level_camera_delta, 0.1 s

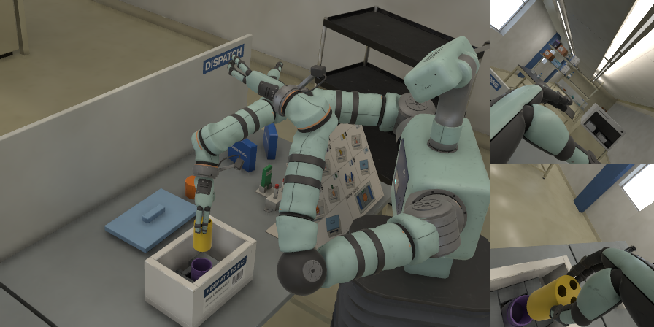R -28 959 1209, 0 100 1, -13 0 -99, 39, tips 13 13 104, 18 63 105, 4 64 105. L 64 529 1216, -9 -8 99, 99 9 10, 81, tips 13 10 103, 18 -89 104, 3 -89 105. Base. Camera 2036, 4 54 84, 100 -7 0

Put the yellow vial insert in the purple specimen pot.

R500504500500500500485t501516497i499489498m500495499 L500500500500500500500 B500500500
